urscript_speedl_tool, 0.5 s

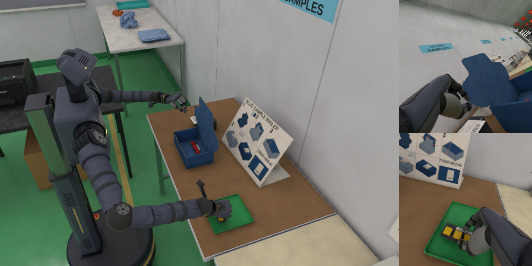R 87 1088 851, -10 91 41, 97 0 26, 12, tips 15 28 124, 15 65 126, 7 45 63, -10 42 57, -22 42 51. L -89 970 1492, 72 56 -41, -48 83 28, 0, tips 15 -37 124, 16 -56 125, 6 -43 74, -10 -40 66, -22 -39 60. Base. Camera 1131, 0 61 79, 100 0 0

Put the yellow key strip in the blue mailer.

speedl(in_tool([0.192, -0.005, -0.041, 0.05, 0.01, -0.03]), a=5) # right
rq_move(254) # right
set_thumb([0.002, 0.000, 0.000]) # right
set_index([0.001, 0.001, 0.000]) # right
set_middle([0.000, 0.000, 0.000]) # right
set_ring([0.000, 0.000, 0.000]) # right
set_little([0.000, 0.000, 0.000]) # right
speedl(in_tool([0.000, 0.000, 0.000, 0.00, 0.00, 0.00]), a=5) # left
rq_move(255) # left
set_thumb([0.000, 0.000, 0.000]) # left
set_index([0.000, 0.000, 0.000]) # left
set_middle([0.000, 0.000, 0.000]) # left
set_ring([0.000, 0.000, 0.000]) # left
set_little([0.000, 0.000, 0.000]) # left
set_base([0.000, 0.000, 0.000])
